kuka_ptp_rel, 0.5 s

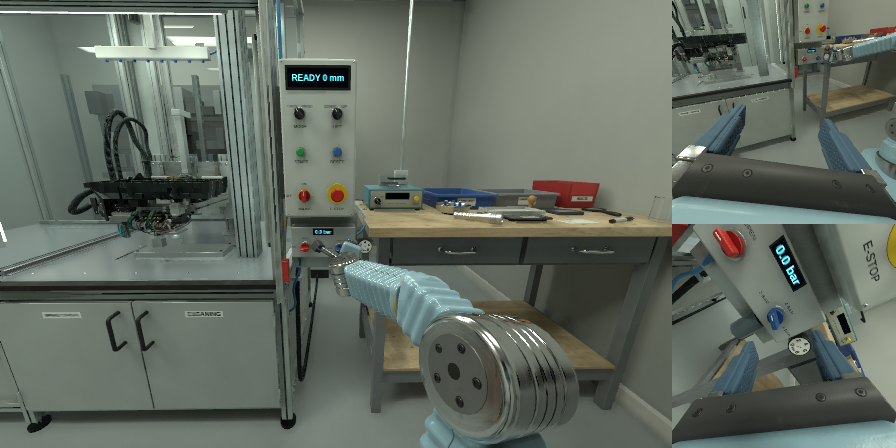R joints 49 -7 24 103 63 -25 37, 506 -593 853, 68 -72 -14, -16 -33 93, 70. L joints 2 -17 -30 103 60 90 67, 367 310 883, 48 -87 -7, -85 -45 -26, 94. Torso joints 160. Camera 36 -67 1115, 68 -70 -24, -72 -70 0

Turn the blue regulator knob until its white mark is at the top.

R: PTP_REL {A1 -2.19, A2 9.67, A3 -0.39, A4 -4.43, A5 -19.90, A6 -7.73, A7 13.85}
R: GRIP(35.7)
L: PTP_REL {A1 0.02, A2 -0.07, A3 -0.02, A4 0.02, A5 -0.01, A6 0.03, A7 0.00}
